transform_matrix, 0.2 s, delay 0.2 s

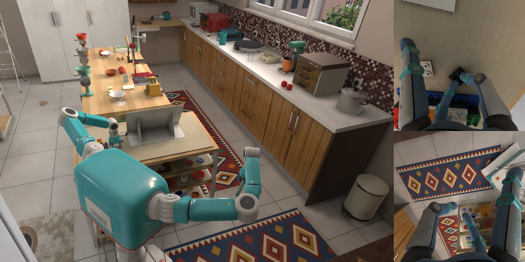R 480 -393 201, 1 1 -100, -7 100 1, 17, tips 0 -16 123, 95 0 110, 0 15 123, -96 0 108. L 346 544 30, 0 1 -100, 42 -91 -1, 8, tips 0 10 124, 92 0 112, 0 -11 124, -95 0 110. Base. Camera -467 -779 1202, 66 50 -56, 63 -78 4
right matrix: -0.998 -0.068 0.008 0.480 -0.068 0.998 0.007 -0.393 -0.009 0.006 -1.000 0.201; gripper: 0.017; thumb: 0.000 -0.016 0.123; index: 0.095 0.000 0.110; middle: 0.000 0.015 0.123; ring: -0.096 0.000 0.108
left matrix: 0.907 0.421 0.000 0.346 0.421 -0.907 0.010 0.544 0.004 -0.009 -1.000 0.030; gripper: 0.008; thumb: 0.000 0.010 0.124; index: 0.092 0.000 0.112; middle: 0.000 -0.011 0.124; ring: -0.095 0.000 0.110
base: 0.000 0.000 0.000

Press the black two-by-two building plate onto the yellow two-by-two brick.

right matrix: -0.998 -0.068 0.009 0.480 -0.068 0.998 0.005 -0.393 -0.010 0.005 -1.000 0.201; index: 0.097 0.000 0.108; middle: 0.000 0.016 0.123; ring: -0.096 0.000 0.109
left matrix: 0.907 0.421 0.000 0.346 0.421 -0.907 0.010 0.544 0.004 -0.009 -1.000 0.031; gripper: 0.000; thumb: 0.000 0.003 0.121; index: 0.089 0.000 0.115; middle: 0.000 -0.001 0.119; ring: -0.089 0.000 0.114
